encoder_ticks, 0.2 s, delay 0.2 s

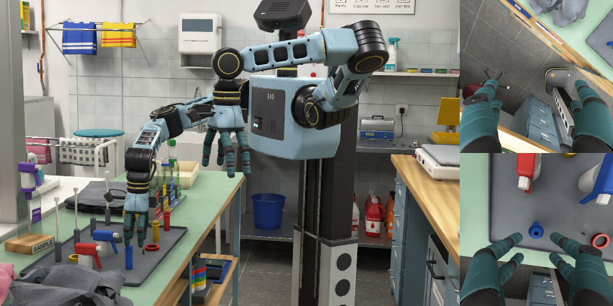R joints 73 11 -93 70 -107 78 -3, 513 -19 94, 5 -2 -100, -43 -90 0, 41, tips 19 -29 131, 19 29 131, -19 29 131, -19 -29 131. L joints -13 126 14 105 -56 80 -69, 429 369 362, 0 0 -100, 0 -100 0, 112, tips 19 66 131, 19 -66 131, -19 -66 131, -19 66 131. Torso joints 838. Base. Camera 979 1504 599, -44 -88 -16, -90 44 2
2875,2173,989,2844,829,2937,2012,41,19,-29,131,19,29,131,-19,29,131,-19,-29,131,1898,3482,2210,3245,1407,2955,1262,112,19,66,131,19,-66,131,-19,-66,131,-19,66,131,838,0,0,2048

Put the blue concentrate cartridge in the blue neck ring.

2854,2161,978,2817,816,2912,2005,16,19,-18,130,19,20,130,-19,19,130,-19,-19,130,1898,3482,2210,3245,1407,2955,1262,112,19,66,131,19,-66,131,-19,-66,131,-19,66,131,838,0,0,2048
